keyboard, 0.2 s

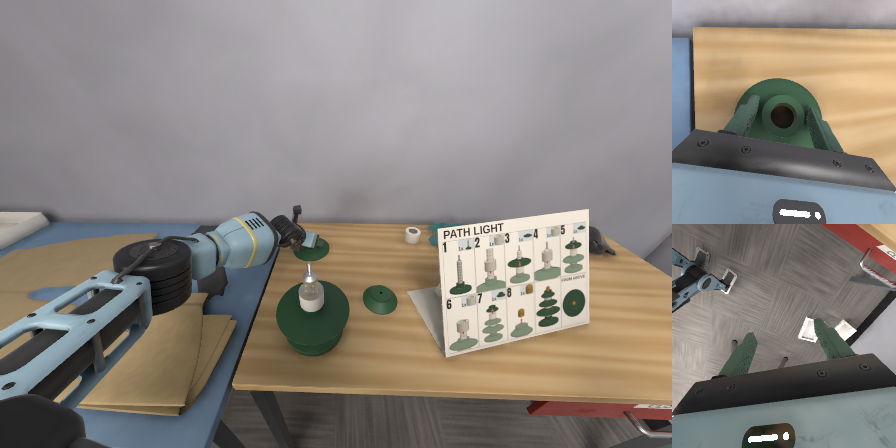R 502 406 -12, 1 100 0, 81 -1 58, 80. L -92 519 644, 26 70 66, 93 -1 -37, 67. Base. Head 14 34. Camera 1352, 0 57 82, 100 0 0

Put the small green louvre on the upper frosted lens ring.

L> r2 x7
